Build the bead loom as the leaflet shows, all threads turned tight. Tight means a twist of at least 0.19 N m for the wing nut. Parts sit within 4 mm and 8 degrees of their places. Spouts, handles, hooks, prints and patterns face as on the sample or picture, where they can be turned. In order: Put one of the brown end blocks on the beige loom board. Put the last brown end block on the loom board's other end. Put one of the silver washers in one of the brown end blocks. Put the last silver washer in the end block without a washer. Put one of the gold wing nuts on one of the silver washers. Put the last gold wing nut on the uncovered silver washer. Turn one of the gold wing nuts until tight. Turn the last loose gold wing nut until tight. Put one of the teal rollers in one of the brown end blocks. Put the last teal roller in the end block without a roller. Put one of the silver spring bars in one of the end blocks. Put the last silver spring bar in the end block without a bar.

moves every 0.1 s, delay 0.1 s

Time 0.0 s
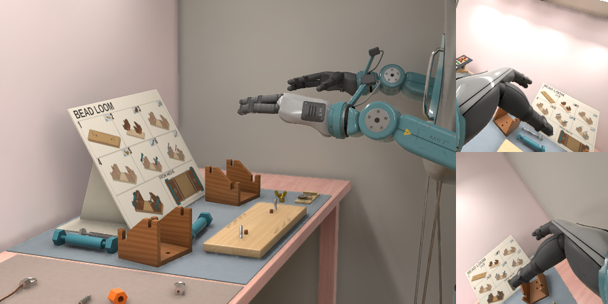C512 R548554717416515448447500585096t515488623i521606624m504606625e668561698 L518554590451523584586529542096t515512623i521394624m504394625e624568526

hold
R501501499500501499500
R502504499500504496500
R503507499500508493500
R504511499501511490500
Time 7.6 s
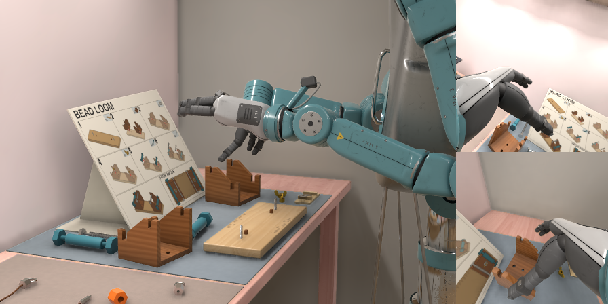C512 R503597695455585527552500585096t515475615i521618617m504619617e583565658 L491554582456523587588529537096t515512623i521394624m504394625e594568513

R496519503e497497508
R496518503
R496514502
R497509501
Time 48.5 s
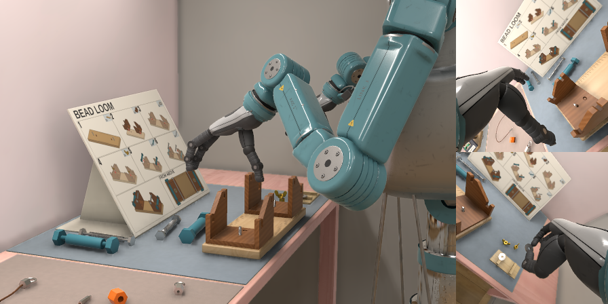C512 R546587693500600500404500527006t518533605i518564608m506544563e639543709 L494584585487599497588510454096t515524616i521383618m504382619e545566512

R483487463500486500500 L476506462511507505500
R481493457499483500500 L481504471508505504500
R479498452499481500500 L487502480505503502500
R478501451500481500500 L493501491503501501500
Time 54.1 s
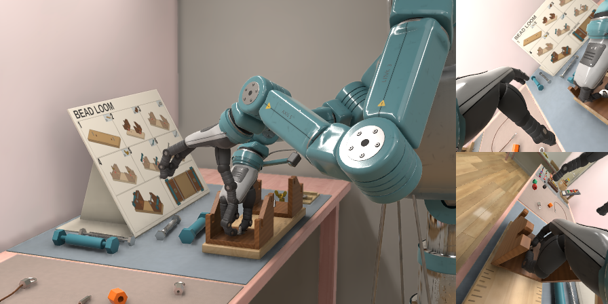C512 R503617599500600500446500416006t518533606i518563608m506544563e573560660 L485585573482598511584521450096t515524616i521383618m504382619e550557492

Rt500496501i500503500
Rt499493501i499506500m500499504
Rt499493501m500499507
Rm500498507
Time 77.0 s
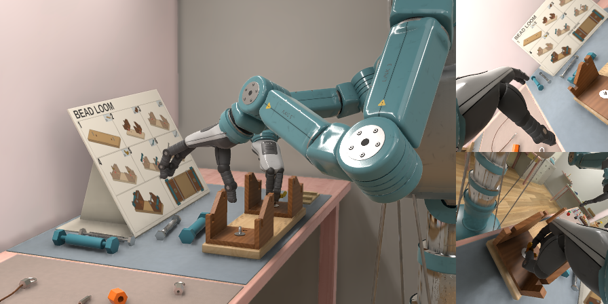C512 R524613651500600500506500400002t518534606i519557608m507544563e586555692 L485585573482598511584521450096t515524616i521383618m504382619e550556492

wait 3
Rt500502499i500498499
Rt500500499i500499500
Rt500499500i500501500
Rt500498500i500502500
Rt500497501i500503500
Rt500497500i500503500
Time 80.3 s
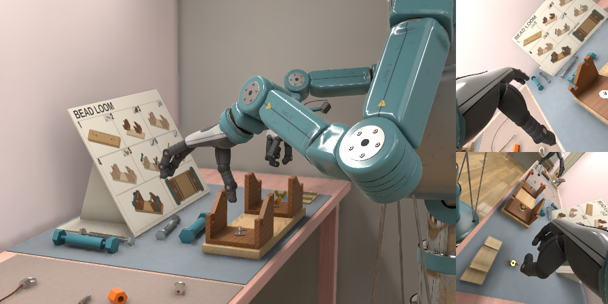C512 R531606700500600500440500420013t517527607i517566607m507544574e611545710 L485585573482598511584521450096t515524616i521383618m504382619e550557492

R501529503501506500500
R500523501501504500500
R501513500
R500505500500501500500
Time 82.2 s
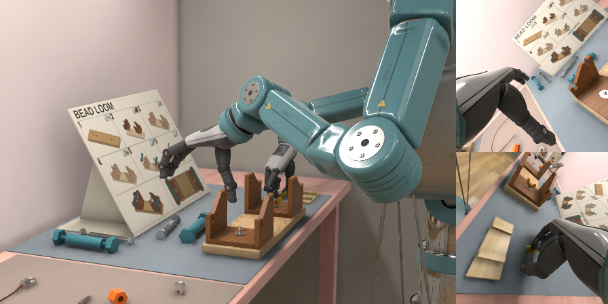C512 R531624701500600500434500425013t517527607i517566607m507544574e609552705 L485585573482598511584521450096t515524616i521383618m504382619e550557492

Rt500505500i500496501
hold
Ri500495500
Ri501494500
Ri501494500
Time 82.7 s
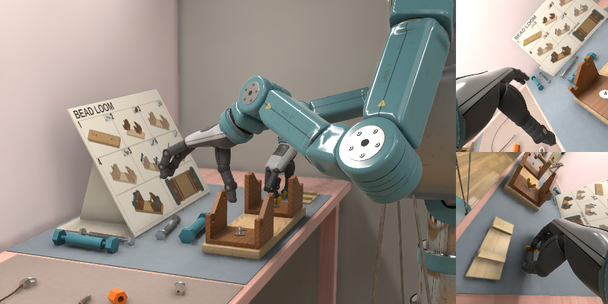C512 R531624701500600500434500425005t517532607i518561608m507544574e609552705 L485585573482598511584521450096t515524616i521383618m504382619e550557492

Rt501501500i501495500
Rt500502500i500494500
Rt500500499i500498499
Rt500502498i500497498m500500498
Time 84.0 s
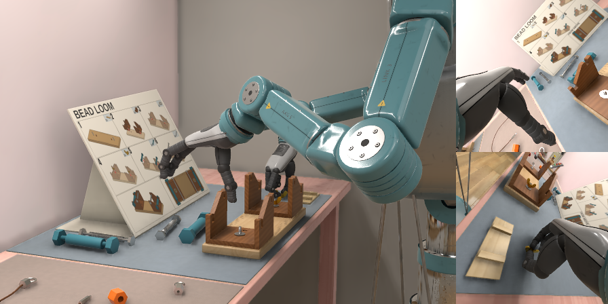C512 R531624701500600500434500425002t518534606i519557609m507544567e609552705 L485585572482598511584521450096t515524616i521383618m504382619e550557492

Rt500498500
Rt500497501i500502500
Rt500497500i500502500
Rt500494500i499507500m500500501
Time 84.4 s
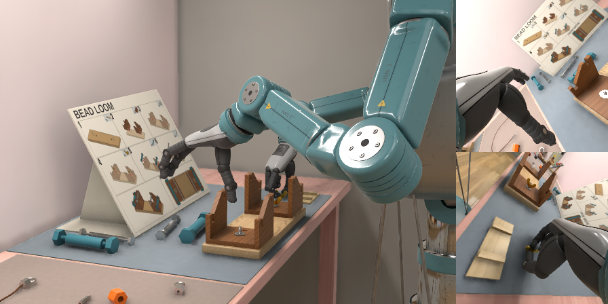C512 R531624701500600500434500425005t518531607i519559609m507544569e609552705 L485585572482598511584521450096t515524616i521383618m504382619e550557492

Rt500495500i499508499m500500503
Rt499498500i499506499m500500504
hold
Rm500500502
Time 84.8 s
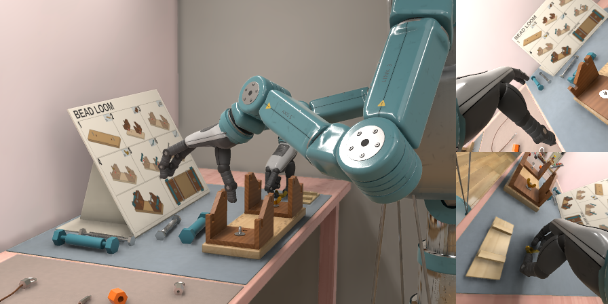C512 R531624701500600500434500425013t518527607i518566608m507544572e609552705 L485585573482598511584521450096t515524616i521383618m504382619e550557492

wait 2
Rt500505500i500495500m500500501
hold
Ri501495500
Ri501495500
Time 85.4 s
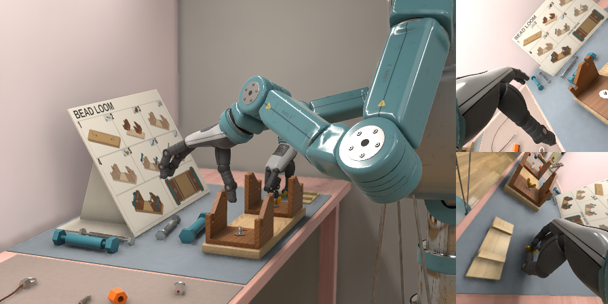C512 R531624701500600500434500425007t517531607i518563608m507544574e609552705 L485585573482598511584521450096t515524616i521383618m504382619e550557492

Ri501495500
Rt500501500i500495500
Rt500503500i500495500
Rt501500499i500499499
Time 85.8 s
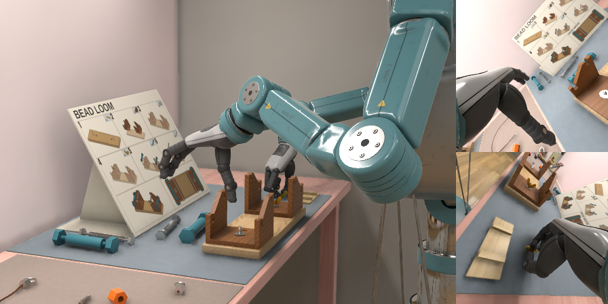C512 R531624701500600500434500425003t517532607i518558608m507544574e609552705 L485585572482598511584521450096t515524616i521383618m504382619e550557492

Rt501502498i501498498m500500498
Rt501503497i501497497m500500497
Rt500503498
Rt500503499i500495498m500500497
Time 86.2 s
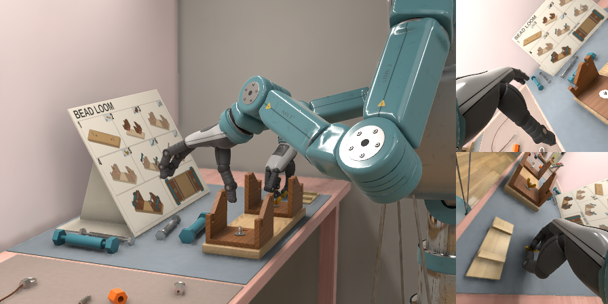C512 R531624701500600500434500425002t518533606i519557608m507544573e609552705 L485585573482598511584521450096t515524616i521383618m504382619e550557492

Rm500500497
Ri501495498m500500497
Rm500500497
R500499500
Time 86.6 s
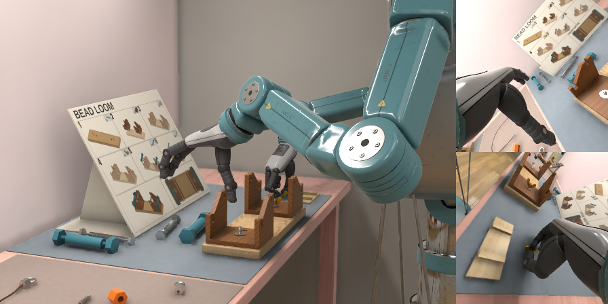C512 R531624701500600500434500425002t518534606i518557608m507544569e609552705 L485585572482598511584521450096t515524616i521383618m504382619e550557492

R500494500m500500497
R500486500
R500475500m500500497
R500466500
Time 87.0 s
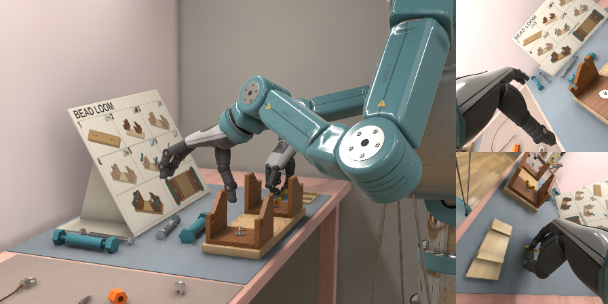C512 R531620701500600500434500425002t518534606i519557608m507544566e611550707 L485585573482598511584521450096t515524616i521383618m504382619e550557492

R500455500
R500448500m500501498
R499448496
R497453490
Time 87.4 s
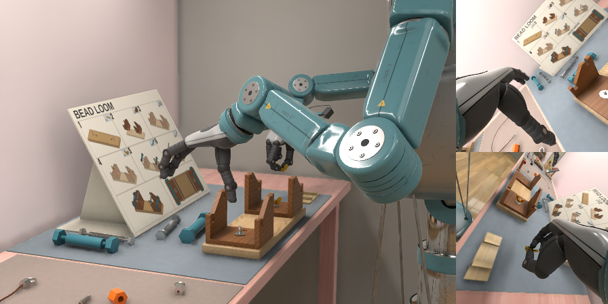C512 R531601701500600501433500425002t518534606i519557608m507544563e615543712 L485585573482598511584521450096t515524616i521383618m504382619e550557492

R495461482
R493469475500499500500
R491479465499498500500
R489487457499498500500e484504496
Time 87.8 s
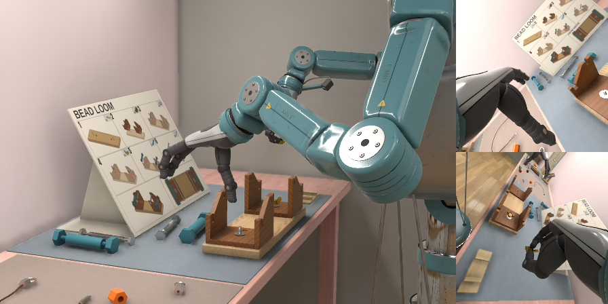C512 R529586692500600501434501425002t518534606i519557608m507545563e612541714 L485585573482598511584521450096t515524616i521383618m504382619e550557492

R487495450500497500500
R486498446500497500500
R486500444499497500500
R486500444499498500500
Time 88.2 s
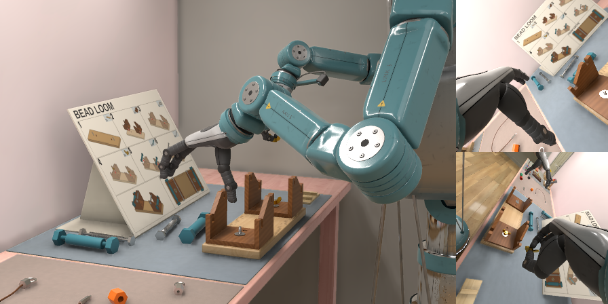C512 R523583671500600500437501422002t518534606i519557608m507545563e603545709 L485585573482598511584521450096t515524616i521383618m504382619e550557492

R485500444500498500500
R485500445500497500500
R486500445500497501500
R486500445500497501500
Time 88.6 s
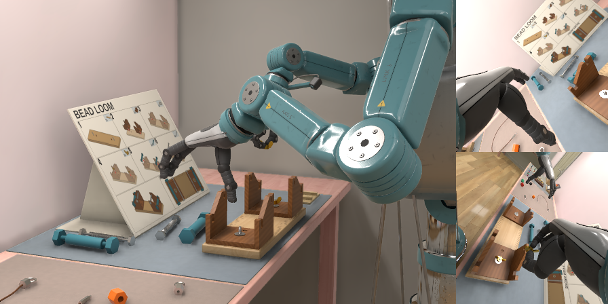C512 R518583651501600500439501420002t518534606i519557608m507545563e593550702 L485585573482598511584521450096t515524616i521383618m504382619e550557492

R486500444
R486500445500498500500
R486500445499497500500
R486500445499497500500
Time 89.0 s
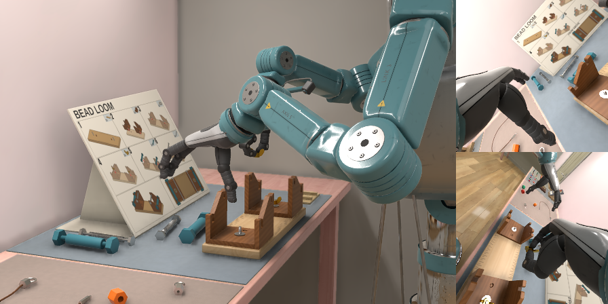C512 R511584625500600501443501418002t518534606i519557608m507545563e577553685 L485585572482598511584521450096t515524616i521383618m504382619e550557492

R486502446500497500500
R487504450500498501500
R490511461
R494518474500499501500
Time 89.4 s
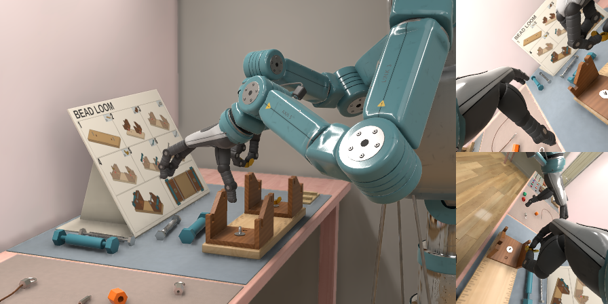C512 R505585604500600500446500416002t518534606i519557608m507545563e568553670 L485585572482598511584521450096t515524616i521383618m504382619e550557492

R496525485
R498529492
R499534496
R500535499
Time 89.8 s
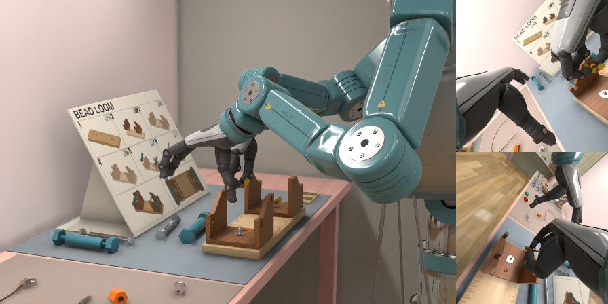C512 R503596598500600501446501416002t518534606i519557608m507545563e569556665 L485585573482598511584521450096t515524616i521383618m504382619e550557492

R500531500
R500524500
R500513500
hold
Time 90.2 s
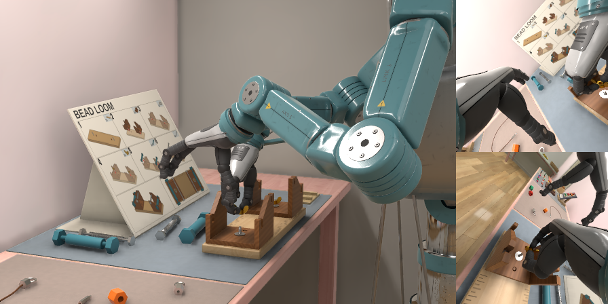C512 R503607598500600501446500416002t518534606i519557608m507545563e571558663 L485585573482598511584521450096t515524616i521383618m504382619e550557492

R500500500
hold
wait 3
R499503501
R499507501
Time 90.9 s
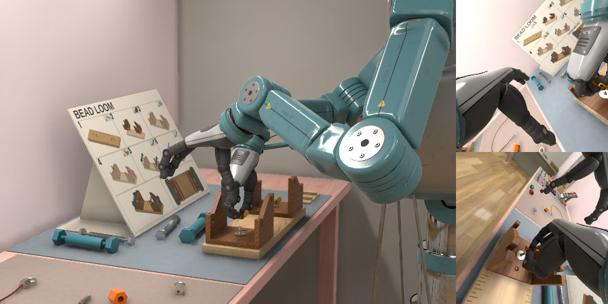C512 R503608598500600501446500416002t518534606i519557608m507545563e571558663 L485585572482598511584521450096t515524616i521383618m504382619e550557492

R499509500
R500508500t499502499i501495497
R500506500
R500506500
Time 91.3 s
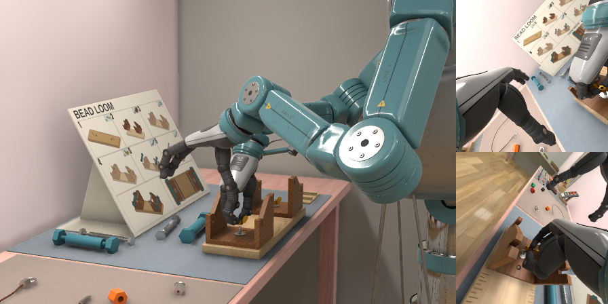C512 R503611598500600500446500416002t517534606i519557608m507545563e571559662 L485585572482598511584521450096t515524616i521383618m504382619e550557492

R500505500
R500504500
R500503500
hold
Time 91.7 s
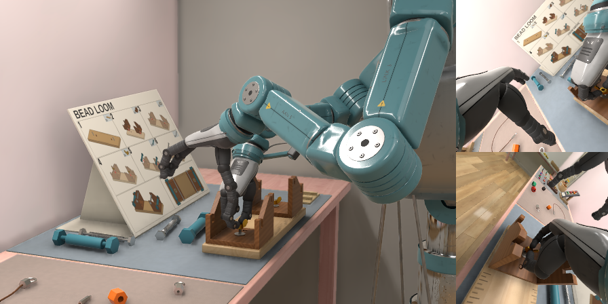C512 R503613598500600500446500416002t517534606i519557608m507545563e571559662 L485585573482598511584521450096t515524616i521383618m504382619e550557492

hold
hold
R500503500
R500506500
R500505500
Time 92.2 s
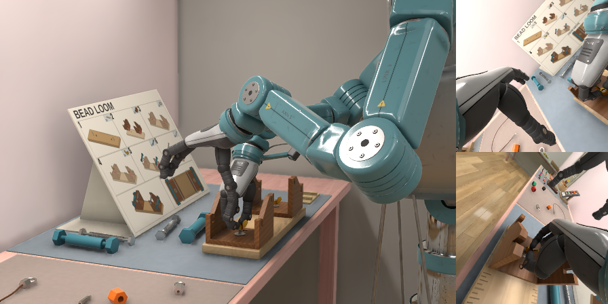C512 R503614598500600500446500416002t517534606i519557608m507545563e572559661 L485585573482598511584521450096t515524616i521383618m504382619e550557492

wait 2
Rt500501500i500497499
Rt499500500i500499500
Rt500499500i500501500
Rt500498500i500502500
Rt500497500i500503500
Rt500496500i500503500
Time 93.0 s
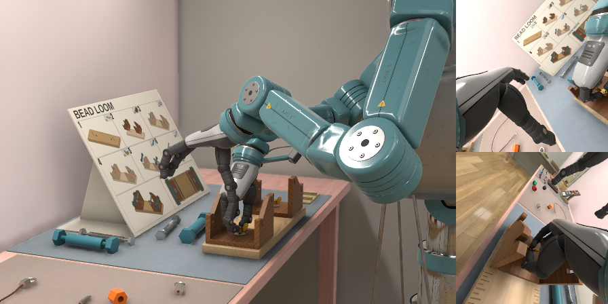C512 R503615598500600501446500416004t517532606i519559608m507545563e572560661 L485585572482598511584521450096t515524616i521383618m504382619e550557492

Rt500493501i499508500m500499504
R500500500t500496500m500499506
Rt500498500
Rm499500506
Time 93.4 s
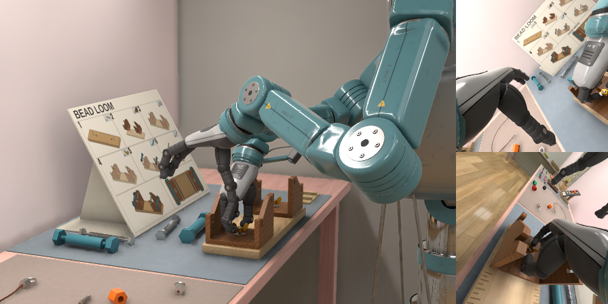C512 R503615598500600500446500416014t517526607i518566608m507544567e572559661 L485585573482598511584521450096t515524616i521383618m504382619e550557492

Rt500501500m499500506
hold
Rm500500503
hold
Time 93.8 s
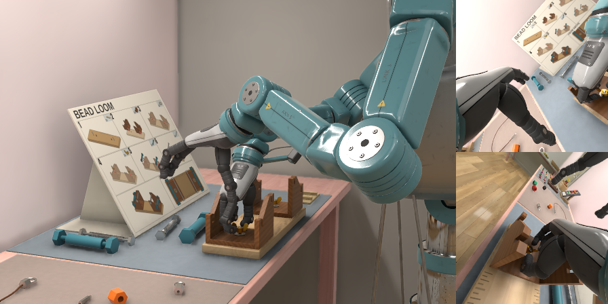C512 R503615598500600500446500416013t517527607i518567608m506544574e572559661 L485585573482598511584521450096t515524616i521383618m504382619e550557492

hold
Lt505497502i500498499
Lt534476505i501492495m500494499
Lt558444496i503484489m500485496
Lt559416477i504480485m500471488
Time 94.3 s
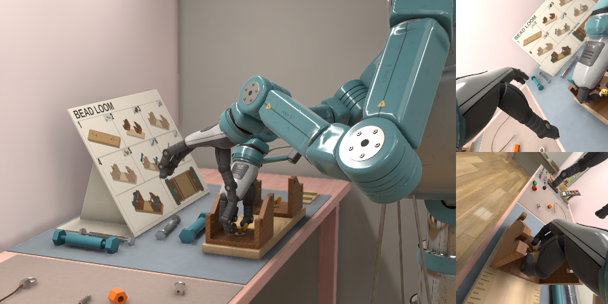C512 R503615598500600500446500416013t517527607i518567608m506544574e572559661 L485585572482598511584521450096t546505621i522376613m504376618e550557492

Lt526403459i504485488m500472485
Lt490420458i503491492m500482489
Lt476452476i502493493
Lt482482492i499499499m500500501
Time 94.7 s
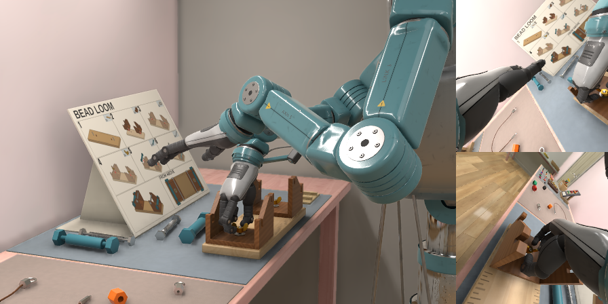C512 R503615598500600500446500416013t517527607i518567608m506544574e572559661 L485585573482598511584521450035t569405577i527359600m504349604e550557492

Lt492504506i493521517m500519513
Lt490521513i490554530m500572518
Lt480535512i492583524m501601485
Lt468544501i497573510m502585458
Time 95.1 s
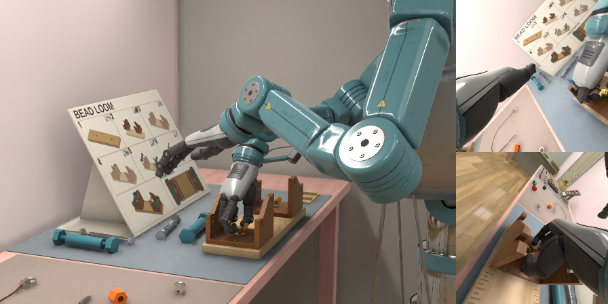C512 R503615598500600500446500416013t517527607i518567608m506544574e572559661 L485585573482598511584521450000t552418589i517404627m504415622e550557492

Lt470537494i501545499m502542453
Lt480523493i501514497
Lt490510497i500503499m501501492
Lt496503497i500504499m500500497
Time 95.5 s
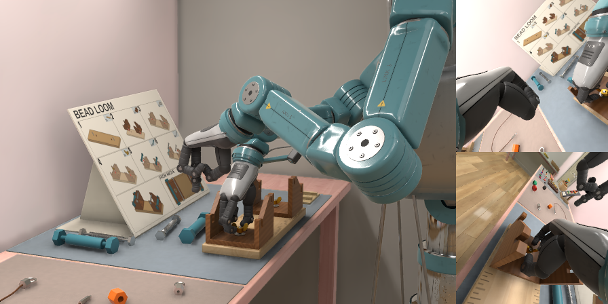C512 R503615598500600500446500416013t517527607i518567608m506544574e572559661 L485585573482598511584521450000t524454584i517448626m506457576e550557492

R500497500 L501501501500502500500t497501498i500503499
R500491500 L502501503499505500500t499501499i500502499
R500483500 L504502505499510500500t499501498i500502499
R500476500 L505502507498514499500
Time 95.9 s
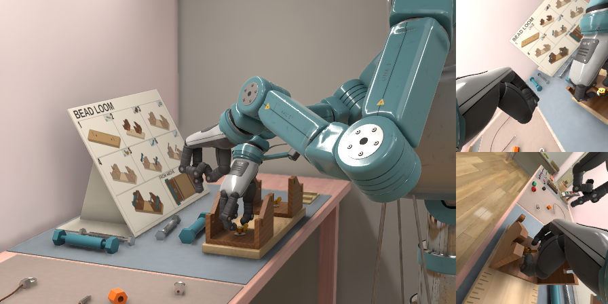C512 R503611598500600500446500416013t517527607i518567608m506544574e571559662 L486586574483598511580520443000t522455582i517452624m506456574e549555491

R502471503500499500500 L507503509498517499500
R504468508499498500500 L508503510497518499500
R510474519499496500500 L508503510497518499500
R517487532499493500500 L507502510498518499500
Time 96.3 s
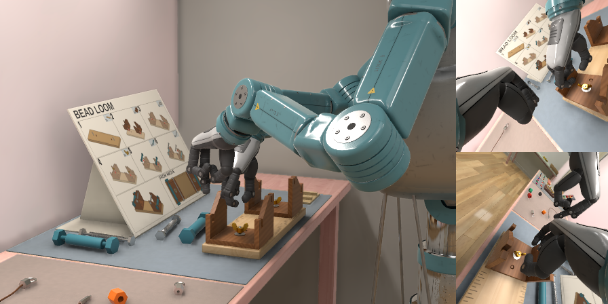C512 R505599602499600500449499414013t517527607i518567608m506544574e571557668 L489587577487599511564517425000t522456581i517452624m506456574e543550489

R522498541498491500500 L508503511498519499500
R525503545497490500500 L508503511498519499500
R523506543498491501500 L508503511497519499500
R519510536498492501500 L507502510497519499500
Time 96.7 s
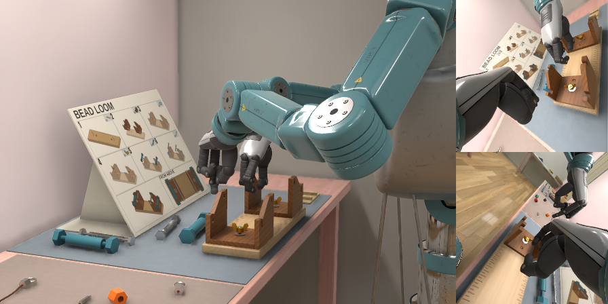C512 R515600619498600497460496408013t517527607i518567608m506544574e581557684 L492588582491599510541513410000t522456581i517452624m506456574e537547490

R513517525499495500500 L507503510497518499500
R507524513500497499500 L508503510498518499500
R503527505 L508503511498519499500
R500523501 L508503510498519499500
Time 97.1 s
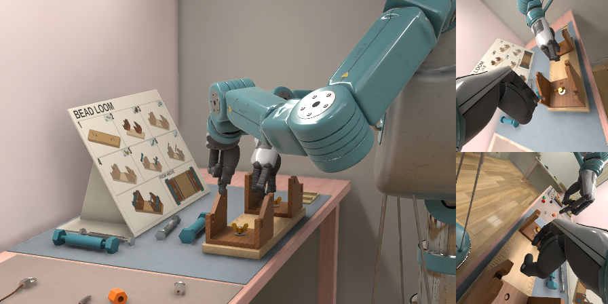C512 R518608626498600496465495406013t517527607i518567608m506544574e586559687 L496590586494599509516509402000t522456581i517452624m506456574e532546494

R500516500 L508503510497519499500
R500508500 L508503511497519499500
L508503511497518499500
L508503511497518499500
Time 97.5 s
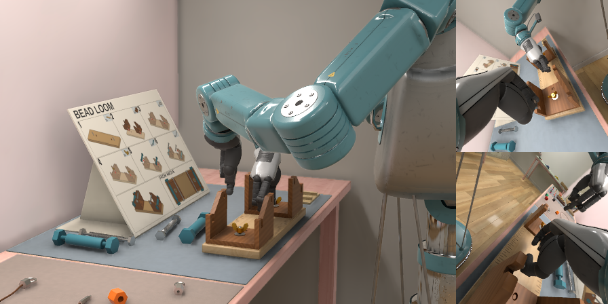C512 R519613626498600496465495406013t517527607i518567608m506544574e587560686 L499591590498600506489505401000t522456581i517452624m506456574e527546500

L507505510497518499500
L506508509498517499500
L505514507498516500500
L503523504498514500500
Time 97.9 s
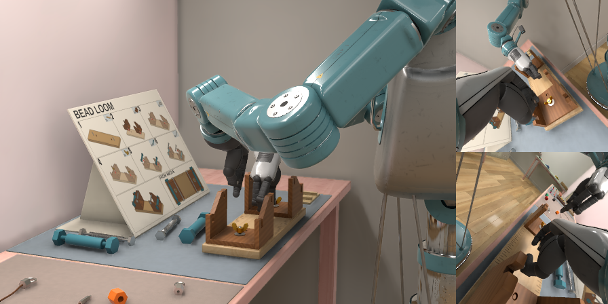C512 R518613626498600496465495406013t517527607i518567608m506544574e587560686 L502593594500600503468503405000t522456581i517452624m506456574e523547506

L501526501498511499500
L500524500498509499500
L500516500499506500500
L501508500
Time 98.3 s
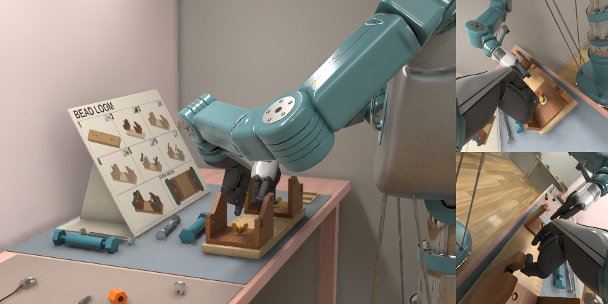C512 R518612626498600496465495406013t517527607i518567608m506544574e587560686 L502604594501600500453500412000t522456581i517452624m506456574e522550513

hold
L500500500
hold
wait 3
R500507500 L500505499
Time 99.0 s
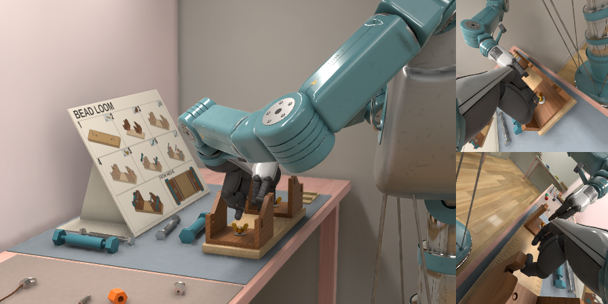C512 R518612626498600496465495406013t517527607i518567608m506544574e587560686 L503604594500600500452500412000t522456581i517452624m506456574e523550513

R500514500 L499510498
R500517500 L500512499
R500516500 L500510500
R501513500 L500509500
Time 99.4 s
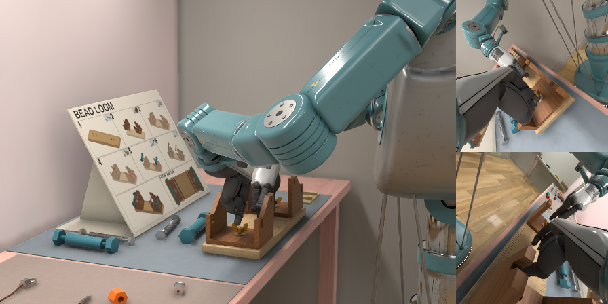C512 R518617626498600496465495406013t517527607i518567608m506544574e587560684 L502607594500600500452500412000t522456581i517452624m506456574e523551514

R501510500 L499509500
R500510500 L496506502
R500512500500500500500i499500500 L493502505
R501512500i499500500 L492500507
